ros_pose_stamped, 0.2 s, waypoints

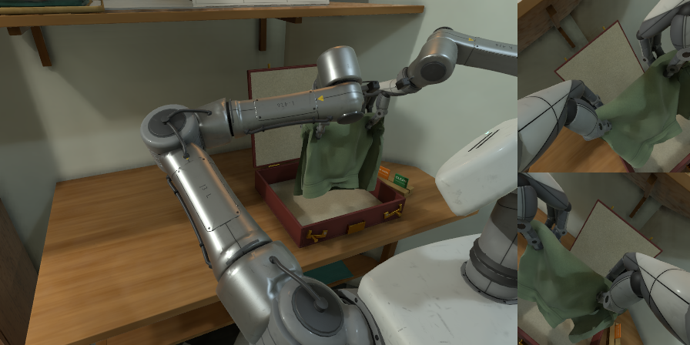R 601 -176 307, 9 7 -99, 96 26 11, 3, tips 18 45 132, 20 64 136, 6 64 135, -12 59 131. L 585 -15 308, 10 -5 -99, -99 7 -11, 4, tips 17 -43 134, 23 -64 136, 7 -62 135, -11 -61 131. Base. Camera -123 355 659, 82 -25 -52, -28 -96 1
right_pose: {position: {x: 0.6010, y: -0.1757, z: 0.3074}, orientation: {x: 0.604, y: 0.795, z: 0.056, w: 0.014}}
right_gripper: {position: 0.0030}
right_thumb: {thumb_x: 0.0178, thumb_y: 0.0452, thumb_z: 0.1322}
right_index: {index_x: 0.0197, index_y: 0.0645, index_z: 0.1358}
right_middle: {middle_x: 0.0059, middle_y: 0.0643, middle_z: 0.1353}
right_ring: {ring_x: -0.0117, ring_y: 0.0589, ring_z: 0.1307}
left_pose: {position: {x: 0.5851, y: -0.0153, z: 0.3083}, orientation: {x: -0.680, y: 0.731, z: -0.054, w: 0.019}}
left_gripper: {position: 0.0043}
left_thumb: {thumb_x: 0.0173, thumb_y: -0.0425, thumb_z: 0.1335}
left_index: {index_x: 0.0234, index_y: -0.0636, index_z: 0.1359}
left_middle: {middle_x: 0.0070, middle_y: -0.0624, middle_z: 0.1353}
left_ring: {ring_x: -0.0114, ring_y: -0.0606, ring_z: 0.1307}
base: {forward: 0.0000, left: 0.0000, turn_left: 0.000}

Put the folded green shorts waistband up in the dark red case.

right_pose: {position: {x: 0.5972, y: -0.1813, z: 0.2911}, orientation: {x: 0.601, y: 0.798, z: 0.048, w: 0.009}}
right_gripper: {position: 0.0000}
right_thumb: {thumb_x: 0.0218, thumb_y: 0.0770, thumb_z: 0.1150}
right_index: {index_x: 0.0213, index_y: 0.0396, index_z: 0.1245}
right_middle: {middle_x: 0.0057, middle_y: 0.0514, middle_z: 0.1293}
right_ring: {ring_x: -0.0111, ring_y: 0.0552, ring_z: 0.1286}
left_pose: {position: {x: 0.5796, y: -0.0215, z: 0.2908}, orientation: {x: -0.683, y: 0.728, z: -0.049, w: 0.016}}
left_gripper: {position: 0.0000}
left_thumb: {thumb_x: 0.0224, thumb_y: -0.0799, thumb_z: 0.1133}
left_index: {index_x: 0.0207, index_y: -0.0389, index_z: 0.1247}
left_middle: {middle_x: 0.0060, middle_y: -0.0503, middle_z: 0.1295}
left_ring: {ring_x: -0.0112, ring_y: -0.0572, ring_z: 0.1294}
